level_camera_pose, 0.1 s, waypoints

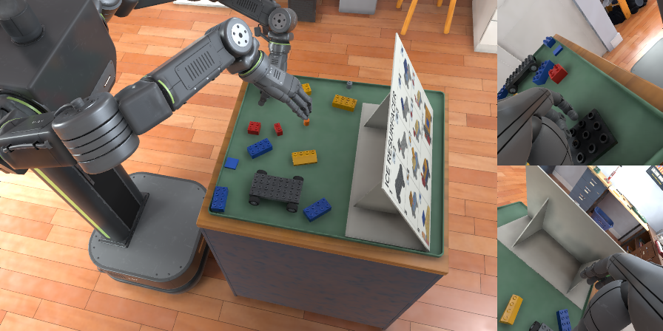R 9 685 565, 0 100 0, 97 0 -24, 81, tips 13 -10 103, 18 89 104, 3 90 105, -11 90 102, -24 88 86. L -21 948 851, 0 100 0, 32 0 95, 41, tips 12 -3 98, 13 -76 99, 5 -37 63, -8 -34 55, -18 -33 50. Base. Camera 958, -8 85 52, 100 10 0
R502671391500600500597500476081t500500500i500500500m500500500r500500500l500500500 L495737463500600500532500595041t500500500i500500500m500500500r500500500l500500500 B500500500

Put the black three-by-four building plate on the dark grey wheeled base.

L495737463500600500531500595035t500496494i500505494m500499499l500500499
